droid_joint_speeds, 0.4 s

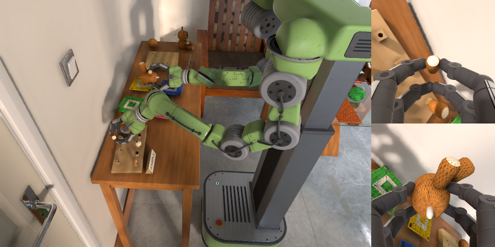R joints -21 -62 64 100 108 52 -106, 503 -195 976, 94 -28 -22, 4 -53 85, 38, tips 20 -30 145, 18 24 145, -18 22 146, -18 -30 146. L joints -19 -14 48 79 143 84 -31, 616 74 872, 70 -1 -72, 65 -42 64, 14, tips 19 14 146, 18 -15 147, -18 -5 142, -18 5 142. Torso joints 663. Base. Camera 319 784 1643, 2 -72 -70, -100 -5 2

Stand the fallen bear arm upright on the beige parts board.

[0.00, 0.00, 0.00, 0.00, 0.00, 0.00, 0.00, 0.81, 0.000, 0.000, 0.000, 0.000, 0.000, 0.000, 0.000, 0.000, 0.000, 0.000, 0.000, 0.000, -0.04, -0.08, 0.06, 0.00, 0.03, -0.06, -0.67, 1.00, 0.000, 0.000, 0.000, 0.000, 0.000, 0.000, 0.000, 0.000, 0.000, 0.000, 0.000, 0.000, 0.000, 0.000, 0.000, 0.000]
